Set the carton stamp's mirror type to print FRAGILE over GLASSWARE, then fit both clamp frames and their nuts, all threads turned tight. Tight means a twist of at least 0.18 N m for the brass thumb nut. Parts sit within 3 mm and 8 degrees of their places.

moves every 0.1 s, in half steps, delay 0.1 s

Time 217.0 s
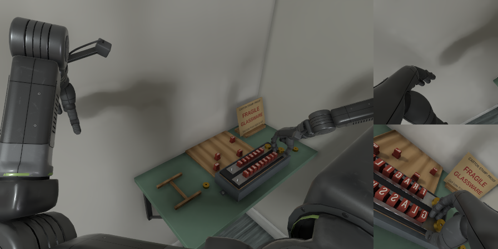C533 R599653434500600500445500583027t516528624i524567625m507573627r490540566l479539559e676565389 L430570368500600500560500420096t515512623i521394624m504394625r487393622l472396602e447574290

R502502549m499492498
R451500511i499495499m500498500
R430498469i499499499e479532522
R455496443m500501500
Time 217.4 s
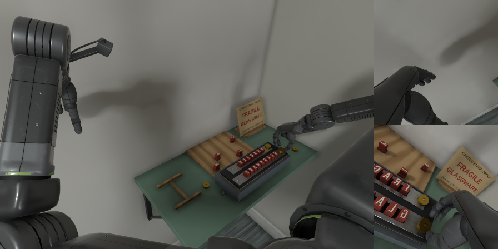C533 R601654442500600500446500584025t512526624i524567625m506565625r490540566l479539559e675567390 L431570368500600500560500420096t515512623i521394624m504394625r487393622l472396602e447574290

R499494446t508506500i500501500m500501500
R553498485
R571498530t501501500
R548502554m499494498
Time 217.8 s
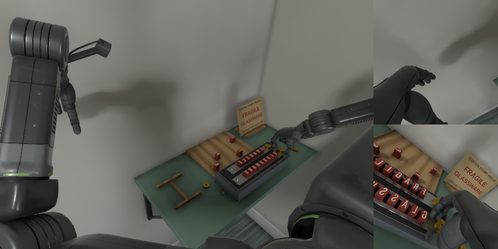C533 R599653433500600500445500583028t515527624i524567625m507572627r490540566l479539559e676564389 L430571368500600500560500420096t515512623i521394624m504394625r487393622l472396602e447574290

R502502549i499495499m499492498
R451498511m500498500
R430496469
R455496443m500501500
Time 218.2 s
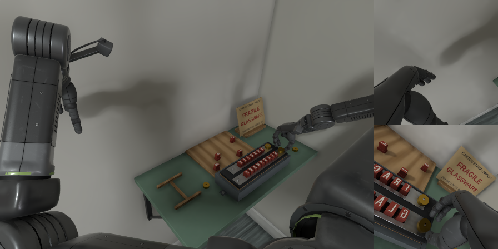C533 R601654442500600500446500584025t512526624i524567625m506566625r490540566l479539559e675566391 L431570368500600500560500420096t515512623i521394624m504394625r487393622l472396602e447574290

R499496443t508506500m500501500
R552498486
R571498530t501501500
R548502554m499493498
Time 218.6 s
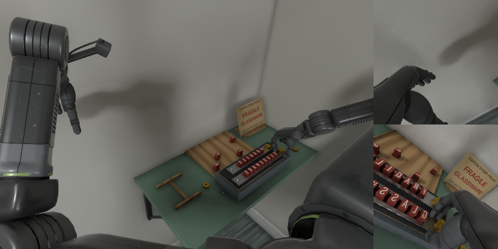C533 R599654433500600500445500583028t515527624i524566625m507573627r490540566l479539559e676564389 L430570368500600500560500420096t515512623i521394624m504394625r487393622l472396602e447574290

R502502549t499500500m499492498
R451498511i498495500m500498500
R430496469i499499500
R456496441t503501500m500501500
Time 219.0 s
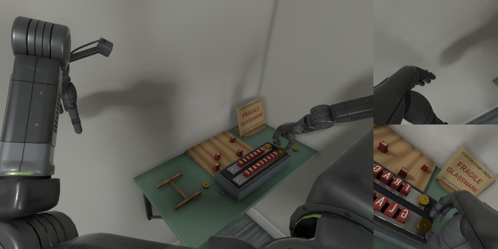C533 R601654442500600500446500584025t512526624i524566625m506565625r490540566l479539559e675566390 L431570368500600500560500420096t515512623i521394624m504394625r487393622l472396602e447574290

R499496443t511505500m500501500
R551498488t504504500
R571500527t501501500
R549502539m499493498
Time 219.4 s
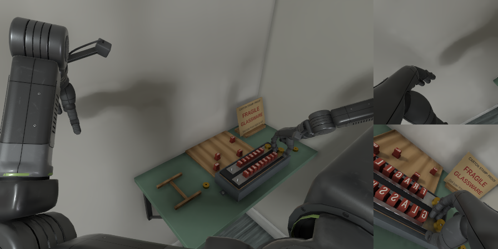C533 R599654434500600500445499583027t516527624i523566625m507573627r490540566l479539559e676565389 L430570368500600500560500420096t515512623i521394624m504394625r487393622l472396602e447574290

R513502527m499492498
R490500510i499493499m500498500
Ri500495499
R496496499i500498500m500501500
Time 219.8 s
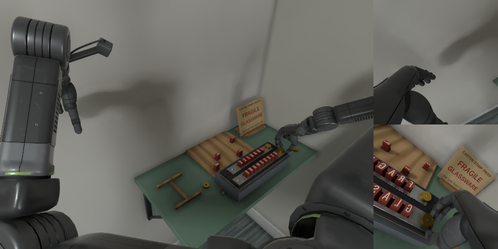C533 R604654440500600500446500584024t516527625i523567625m506565625r490540566l479539559e677564389 L431570368500600500560500420096t515512623i521394624m504394625r487393622l472396602e447574290

Ri500499500
R499496501
R497496514
R491496521i500501500
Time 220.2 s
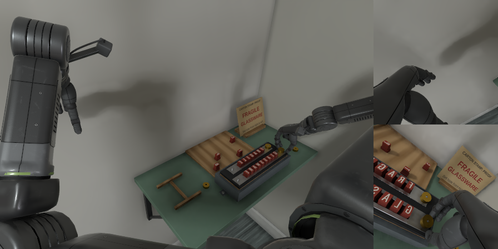C533 R603654440500600500446500584024t516527625i524566625m506566625r490540566l479539559e676564389 L430570368500600500560500420096t515512623i521394624m504394625r487393622l472396602e447574290

R462498497i500501500
R438498463
R458496443
R502496446t507508499
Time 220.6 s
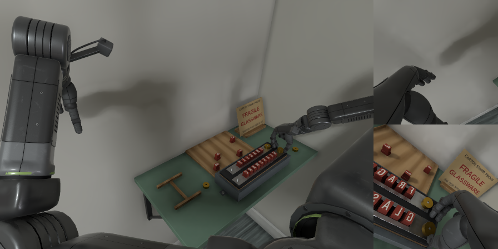C533 R598654439501600500446501584031t509521625i524566625m506566625r490540566l479539559e674568391 L431570368500600500560500420096t515512623i521394624m504394625r487393622l472396602e447574290

R552498486t502503499
R570498528t500501500m500499500
R546500553m499494499
R502502549m499493498
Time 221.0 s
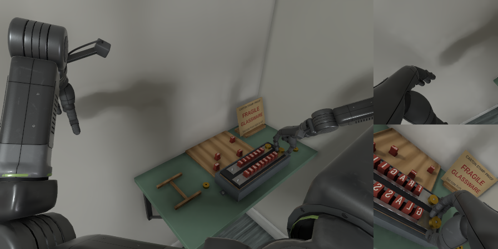C533 R602653436500600500445499583029t515528624i525571626m507572626r490540566l479539559e677563389 L430571368500600500560500420096t515512623i521394624m504394625r487393622l472396602e446574290

R451500511i499496499m500498499
R431498467i500499500m501500500
R456496441t503501500m500501501
R499494443t510505500
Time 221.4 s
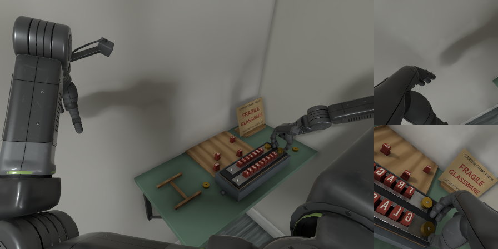C533 R598654440501600500446501584029t507522624i523566625m506566625r490540566l479539559e675568391 L431570369500600500560500420096t515512623i521394624m504394625r487393622l472396602e447574290

R551496488
R570500528t501501500
R546502553m499493498
R502502549t499500500m499492497
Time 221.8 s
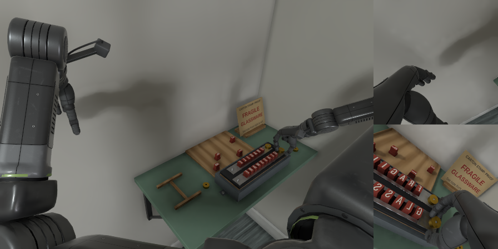C533 R602653436500600500445499583030t516527625i525571626m507572627r490540566l479539559e677563389 L429571368500600500560500420096t515512623i521394624m504394625r487393622l472396602e446574290

R451498511i499496499m500498499
R431496467
R456496441m500501501
R500496445t508507499
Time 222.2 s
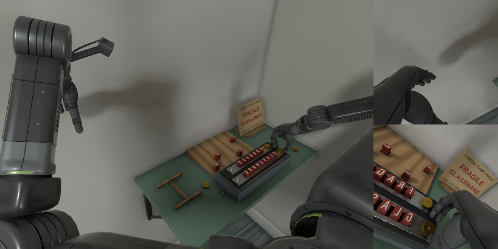C533 R598654439501600500446501584030t508521625i524566625m506565625r490540566l479539559e675568391 L431570369500600500560500420096t515512623i521394624m504394625r487393622l472396602e447574290

R551498488m500501500
R571498530t500501500
R548500554m499494498
R502502549m500493498
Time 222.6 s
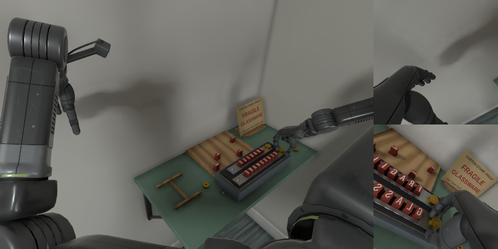C533 R602653436499600500445499583028t516528624i525570626m507572627r490540566l479539559e677563389 L429571368500600500560500420096t515512623i521394624m504394625r487393622l472396602e446574290

R449500509m500498500
R431498467m501500500
R456496441m500501500
R502494446t509507499
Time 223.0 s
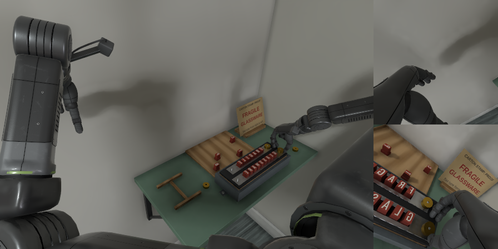C533 R598654439501600500446501584030t508521625i524566625m506566625r490540566l479539559e675569391 L431570368500600500560500420096t515512623i521394624m504394625r487393622l472396602e447574290

R552496489t503503499
R570500528t501501500
R546502553m499493498
R504504551m499492498
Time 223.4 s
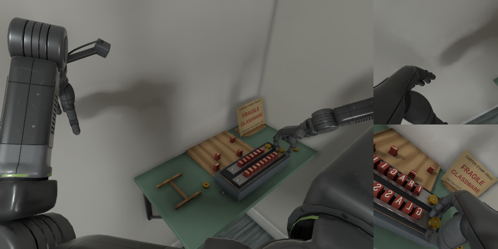C533 R602653436499600500445499583028t516528624i525569626m507573626r490540566l479539559e677562389 L429571368500600500560500420096t515512623i521394624m504394625r487393622l472396602e446574290

R451500511m500498500
R431496467t499500500
R458496443t503501500m500501501
R496494444t510506500m500501500
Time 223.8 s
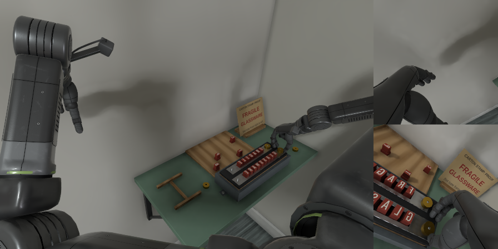C533 R598654440501600500446501584029t506522624i524566625m506566625r490540566l479539559e675569391 L431570369500600500560500420096t515512623i521394624m504394625r487393622l472396602e447574290

R551496488
R570500528t501501499
R548502554m499494498
R505502552t499499500i499498500m499492498
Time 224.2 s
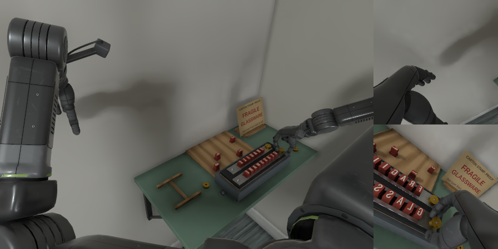C533 R601653436499600500445499583028t516528624i525569626m507573627r490540566l479539559e677563389 L429571367500600500560500420096t515512623i521394624m504394625r487393622l472396602e446574290

R454500511i499496500m500498500
R430498469i500499500e482536519
R456496441t503502500m500501500
R499492446t508506500m500501500
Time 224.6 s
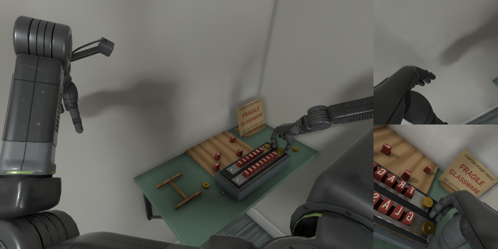C533 R598655439501600500446501584030t509521625i524566626m506566625r490540566l479539559e675568391 L431570369500600500560500420096t515512623i521394624m504394625r487393622l472396602e447574290

R553498485t502503500i500501500
R571500527500498500500
R549502541499486499500m498494499
R508502530499474499500i499496499m498490498
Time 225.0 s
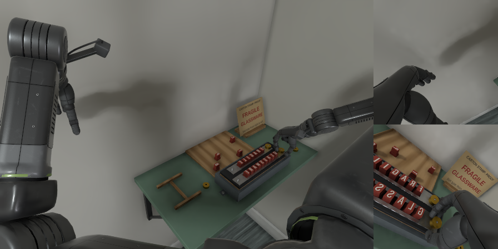C533 R602653436500600500444499583030t516527625i525570626m507574627r490540566l479539559e677563389 L429571367500600500560500420096t515512623i521394624m504394625r487393622l472396602e446574290

R477498506500472500500i498492499m500497500
R473494488501478501500i499495499m501500500
R481494485501488501500i500498500
R491496492m500501500
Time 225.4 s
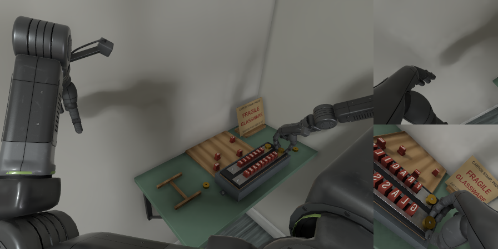C533 R601654438500600500431500572024t515527625i523567626m506565625r490540566l479539559e677564389 L431570368500600500560500420096t515512623i521394624m504394625r487393622l472396602e447574290

Ri500501500
hold
Ri500501500
hold
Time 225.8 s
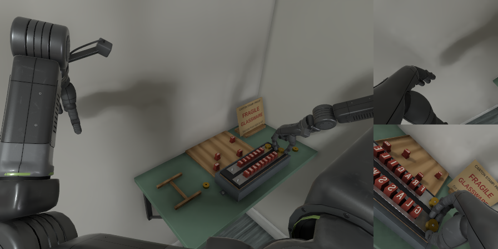C533 R600654437500600500429500571024t515527625i523566625m506566625r490540566l479539559e676564389 L430570368500600500560500420096t515512623i521394624m504394625r487393622l472396602e447574290

Rt500506500i500496500m500495500
R500498500
Rt500501500i500495500m500495500
R500498500500502500500i500495500m500500499
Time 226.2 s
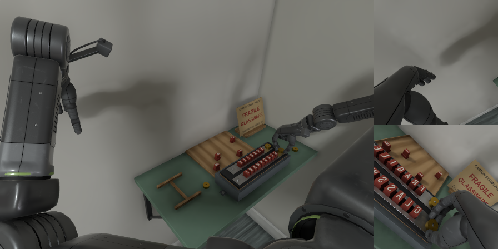C533 R600654438500600500430500571020t516529625i524563625m506564626r490540566l479539559e676564389 L430570368500600500560500420096t515512623i521394624m504394625r487393622l472396602e447574290

R500500500500508500500t500509497i500498499m500496498
R501500499500516500500t501521493i499494497m499491496r500500498l500500498
R501500499501528499500t502530489i498490496m499487495r500500497
R499498499501542499500t502524492i498492497m499489496l501500497
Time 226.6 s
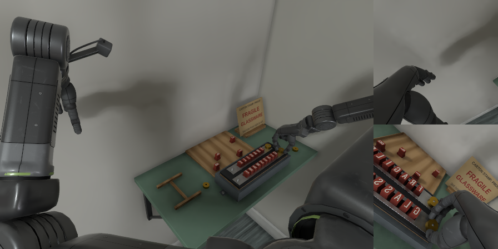C533 R600654438500600500436500577017t515530624i524562625m506563625r490540565l479539558e676564389 L430570368500600500560500420096t515512623i521394624m504394625r487393622l472396602e447574290

R500498500500550500500t503524492i498491497m500488495r500500497
R501498501500552500500t505527490i498490497m500486494r500500497l501501498
R501498501500552500500t507529489i498488496m500484493l500500498
R501498501500552500500t508530488r500500497l500500498
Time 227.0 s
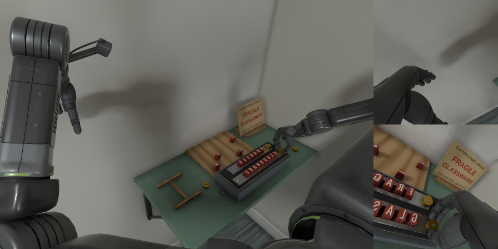C533 R600654438500600500466500594016t511531624i524561625m507564625r490540561l479540555e675567391 L430570368500600500560500420096t515512623i521394624m504394625r487393622l472396602e447574290

R501498501500554500500t509530488l500500498
R503498500500554500500t511531488r500501497l500501498
R503498500499554499500
R503498500499552499500
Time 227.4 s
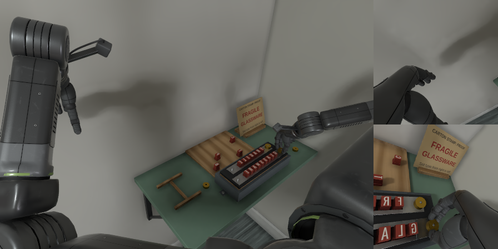C533 R600654438499600500503500600015t510532624i525560625m507564626r490541558l479540553e671574393 L430570368500600500560500420096t515512623i521394624m504394625r487393622l472396602e447574290

R503498500500540497500t514530488m498483492r500501498l500501499
R504498499501522499500
Rt517530488m498482492l500501499
hold
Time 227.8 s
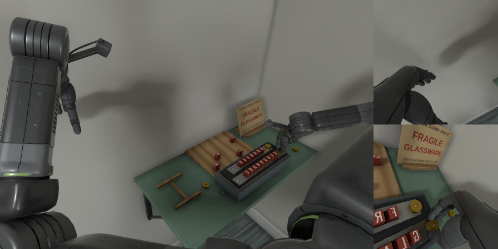C533 R600654438500600501526499597014t509532624i525559624m507564626r490542557l478541552e667581396 L430570368500600500560500420096t515512623i521394624m504394625r487393622l472396602e447574290

Rt517531487i496489496r499501499
R501498499500500500500
hold
Rt516531487i497488495
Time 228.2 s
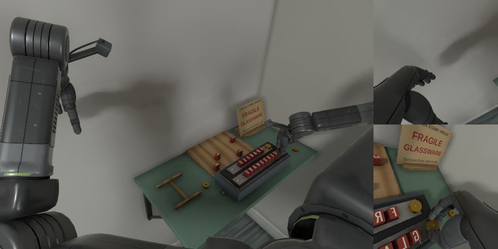C533 R600654438500600501525499597015t511532624i524560625m506564626r490542556l478542551e667581396 L430570368500600500560500420096t515512623i521394624m504394625r487393622l472396602e447574290

hold
Rt511520493i498492497m500489495
R504498499t501504499i499499499m500498499
R506498500499502499500t499499500i500501500m500501500
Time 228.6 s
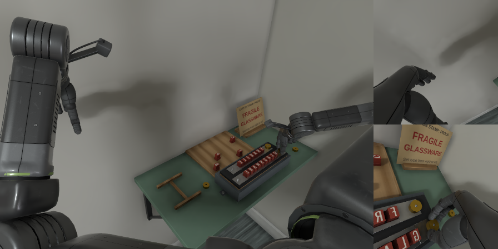C533 R600654438500600501525499597016t512531624i524560625m506564626r490543556l478542551e667581395 L430570368500600500560500420096t515512623i521394624m504394625r487393622l472396602e447574290

Rt499499500i500502500m500501500
R503496500t500499500i499501500m500502500
R501490499t500499499i499502500m500503500
R501480499t501493499i499507500m500507500r500499502l500499501
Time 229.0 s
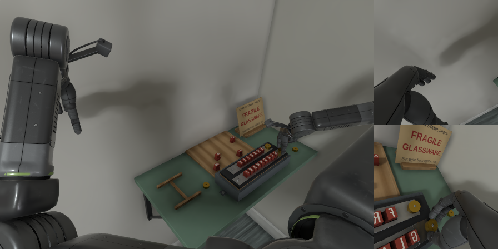C533 R600653438500600501526499596022t511528625i524563625m506566626r490543556l478542551e667581396 L430570368500600500560500420096t515512623i521394624m504394625r487393622l472396602e447574290

R504464501500498500500t503492499i500508500r500499504l501497503
R514458508500494500500t503494500i500507500r501497505l501498505
R534470522499486501500r500499506
R555494538500476500500l500500502
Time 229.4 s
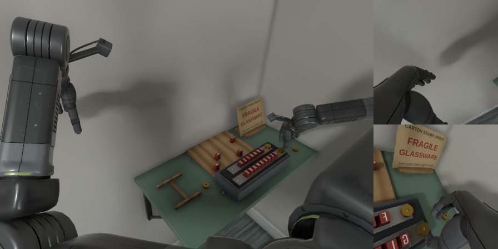C533 R602647439500600500523500597036t514521624i524571625m506572626r490540560l479539555e669576395 L430570368500600500560500420096t515512623i521394624m504394625r487393622l472396602e447574290

R576522554500468500500t501501500r500501503l500500502
R586546560500464500500r500500502
R585562559500464500500r500500502
R572566549500468500500r500500502l500500502
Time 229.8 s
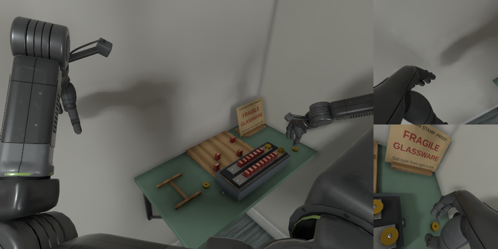C533 R618653451500600500500500600036t515521624i524572625m506572626r490540564l478539557e676565390 L430570368500600500560500420096t515512623i521394624m504394625r487393622l472396602e447574290

R552550536500478500500
R529530519501488501500r500500501
R511512505l501500501
hold
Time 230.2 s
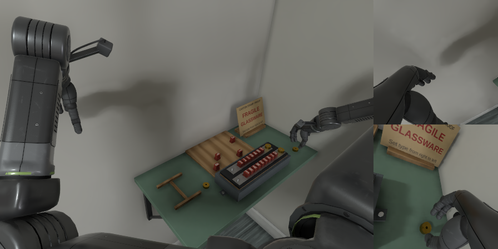C533 R628663458500600500486500599035t515522624i524572625m506572626r490540566l478539559e676566390 L430570368500600500560500420096t515512623i521394624m504394625r487393622l472396602e447574290

hold
R499498499
hold
R499510499
R499524499
